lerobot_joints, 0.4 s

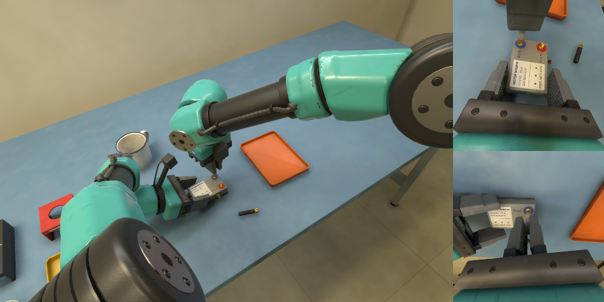R joints -25 63 66 -21 61 -152, 742 37 82, 0 0 -100, 15 -99 0, 8. L joints 2 62 65 47 68 60, 729 101 34, -5 -89 -45, -100 6 -1, 60. Camera 343 240 599, 58 -36 -73, -58 -81 -6
{"right_j1.pos": -24.7, "right_j2.pos": 63.1, "right_j3.pos": 66.1, "right_j4.pos": -20.8, "right_j5.pos": 60.9, "right_j6.pos": -152.3, "right_grip.pos": 9, "left_j1.pos": 2.4, "left_j2.pos": 61.7, "left_j3.pos": 65.1, "left_j4.pos": 46.9, "left_j5.pos": 68.1, "left_j6.pos": 60.3, "left_grip.pos": 63}

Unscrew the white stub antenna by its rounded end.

{"right_j1.pos": -24.8, "right_j2.pos": 63.0, "right_j3.pos": 66.6, "right_j4.pos": -21.5, "right_j5.pos": 60.5, "right_j6.pos": -157.0, "right_grip.pos": 22, "left_j1.pos": 2.4, "left_j2.pos": 61.7, "left_j3.pos": 65.0, "left_j4.pos": 46.7, "left_j5.pos": 68.3, "left_j6.pos": 60.2, "left_grip.pos": 53}
